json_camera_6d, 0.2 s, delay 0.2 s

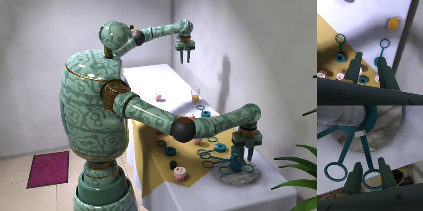R 358 221 1383, 2 91 42, 99 -6 9, 30. L 161 -273 2031, 2 91 42, 98 -10 15, 30. Base. Camera 928, -2 -90 -43
{"right": {"position": [0.358, 0.221, 1.383], "rotation": [-0.111, -0.420, 0.901, 0.994, -0.061, 0.094], "gripper": 0.030}, "left": {"position": [0.161, -0.273, 2.031], "rotation": [-0.181, -0.409, 0.895, 0.983, -0.097, 0.154], "gripper": 0.030}, "base": [0.000, 0.000, 0.000]}

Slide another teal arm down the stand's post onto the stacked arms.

{"right": {"position": [0.358, 0.200, 1.365], "rotation": [-0.110, -0.421, 0.901, 0.994, -0.061, 0.093], "gripper": 0.030}, "left": {"position": [0.161, -0.273, 2.030], "rotation": [-0.180, -0.409, 0.895, 0.983, -0.097, 0.154], "gripper": 0.030}, "base": [0.000, 0.000, 0.000]}
